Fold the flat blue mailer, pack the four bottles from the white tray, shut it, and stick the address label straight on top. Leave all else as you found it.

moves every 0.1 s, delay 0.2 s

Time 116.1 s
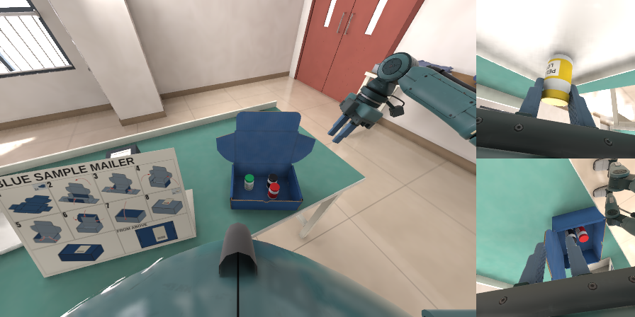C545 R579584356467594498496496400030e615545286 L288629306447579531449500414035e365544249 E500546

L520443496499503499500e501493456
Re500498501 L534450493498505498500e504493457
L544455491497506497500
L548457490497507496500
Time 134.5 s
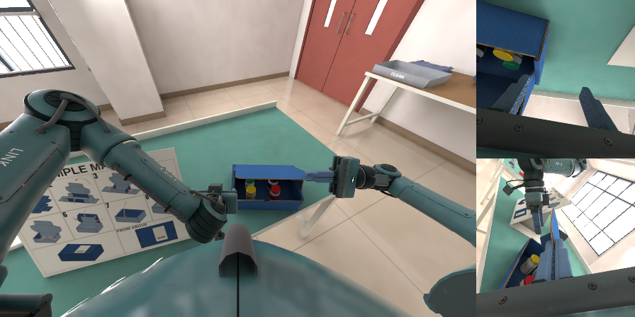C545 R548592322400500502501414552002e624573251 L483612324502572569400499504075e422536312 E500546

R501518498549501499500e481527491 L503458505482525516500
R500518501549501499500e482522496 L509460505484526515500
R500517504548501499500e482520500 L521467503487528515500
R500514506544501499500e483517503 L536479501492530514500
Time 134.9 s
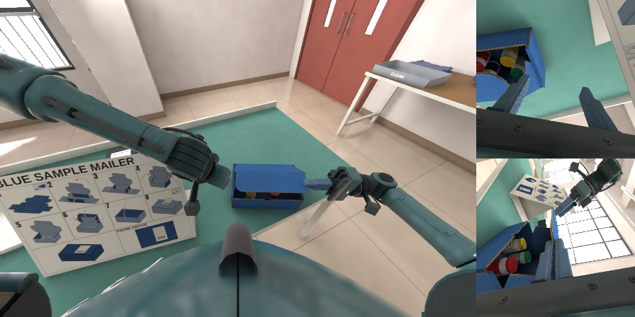C545 R548600321400500502500402480002e613590246 L481593326503591542412483545075e413508303 E500546

R500510507537501500500e486513504 L547489500497532513500
R500506506528501500500 L554493500500533512500
L556495500501533512500
R500497498492500501500 L556496500501532511500
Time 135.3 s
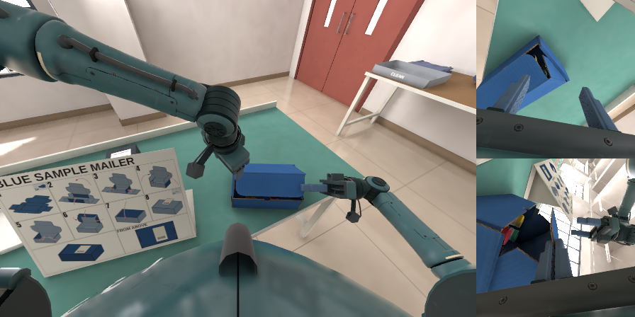C545 R548605323400500503498431428002e607595247 L498585326501595531446474580075e431504306 E500546

R500492495473500501500 L554501500501530510500
R500488494462499501500 L550514501501524507500e549515502
R500486494459499501500 L542526502501516505500e543519501
R500486495461499501500 L529529503e531521501
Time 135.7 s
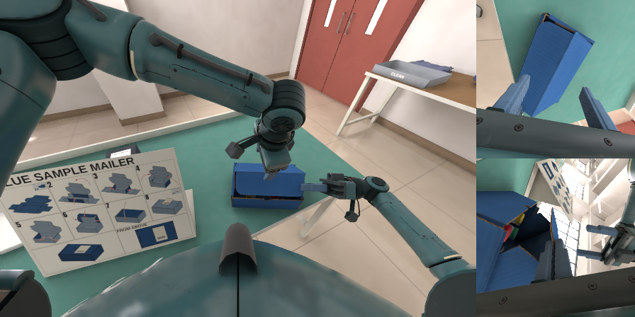C545 R548603322400500503498418444002e611592246 L522584326500595532492468594075e454509308 E500546

R500489496469499501500 L516524502e518517501
R499494498483499501500 L506512501e507507500
L501503501
hold
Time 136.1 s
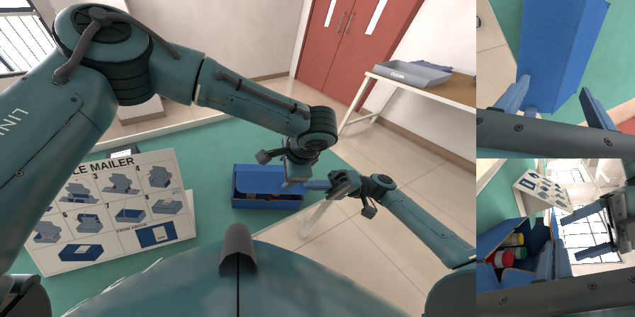C545 R548598320400500503500400491002e616587245 L533595327500595532502468595075e463515308 E500546

hold
R499500500500500500540
R499500500500500500540
R500500500500500500540
R500501500501500500538
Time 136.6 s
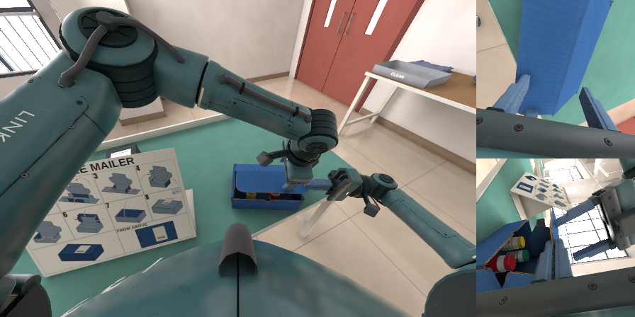C545 R548598320400499503500400493008e616587245 L533595327500595532502468595075e464515308 E500546

hold
hold
hold
hold
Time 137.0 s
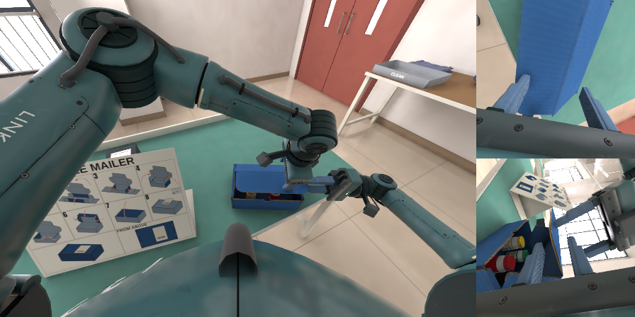C545 R547598320400499503500400493044e615587245 L533595327501595533502467595075e463515308 E500546

R510501502499500499500
R534503505499501498500
R546507516499501496500
R533514537499500493500 L500501500
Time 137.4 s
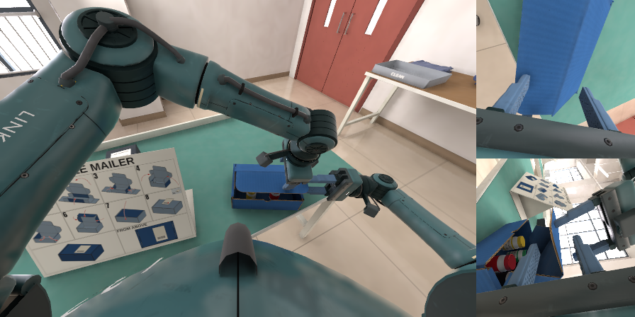C545 R551599321400500503499400493050e617585245 L533595327501595533502467595075e463515308 E500546

R516519555498499489500
R507522561497498488500
R505521558498499488500
R503517549499501488500
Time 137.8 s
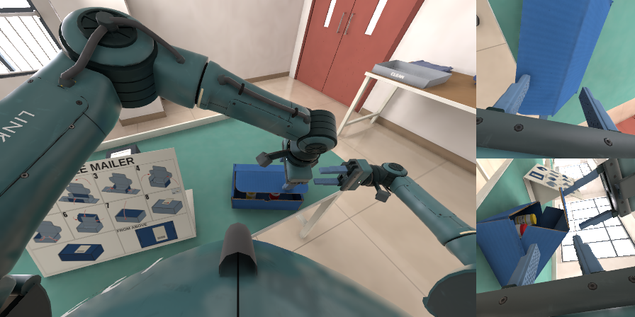C545 R564604335401510504490401495050e613586259 L533595327501594533502467594075e463515308 E500546

R502515542499502488500
R499515539499503489500
R482518535500504489500
R463522529500504490500
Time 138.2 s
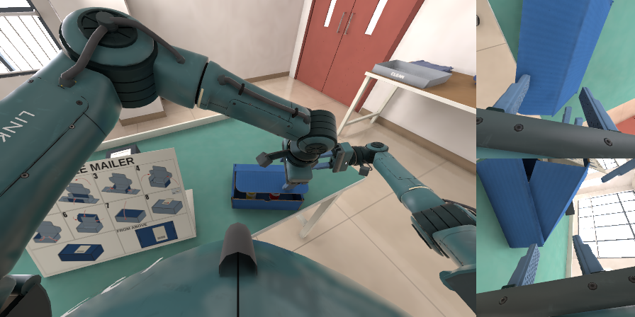C545 R567612356404526503473404498050e601580284 L533595327501595533502467594075e463515308 E500546

R448522516500501495500
R442517503499497501500e477511505 L500501501500501500500
R451511489498495503500e489514495 L501508503
R465504483498495503500 L502515507500502500500
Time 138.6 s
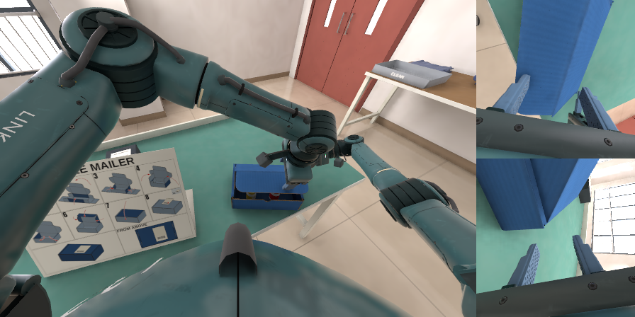C545 R550621368407537506463407500050e587579294 L533595327501595533502467595075e463515308 E500546

R483502486 L502517509
L501516510
L500516512
L501516513
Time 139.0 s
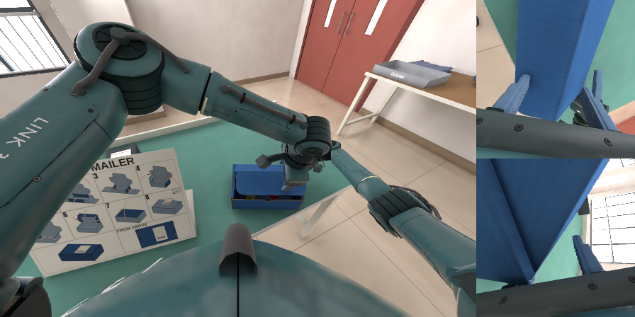C545 R537623363406534500466406500050e587584291 L534601329501595532504468595075e464520309 E500546

L501516514
L501516513
L501517508
L501517503
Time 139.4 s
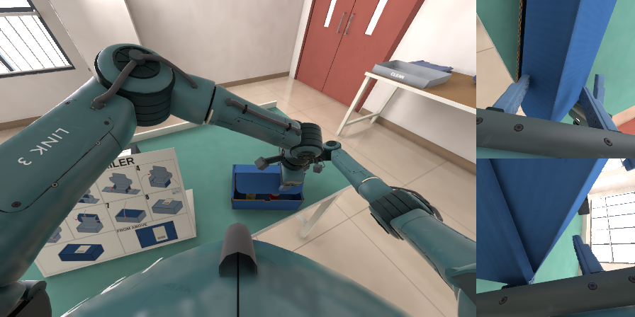C545 R537623363406534500466406500050e587584291 L534608334501595532504468595075e466526310 E500546

L500517499e499515502
L499516497e499515502
L499510498e499508501
Le500503500
